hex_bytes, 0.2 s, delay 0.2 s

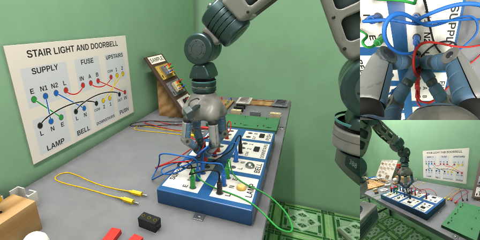R 51 311 633, 0 100 0, -35 0 94, 4, tips 0 -13 152, 11 0 152, 0 11 152, -12 0 153. Base. Camera 396, -2 33 94, 100 5 0

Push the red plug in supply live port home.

80C8827FE800800800FFF800800800800800800800800800800800800800800800
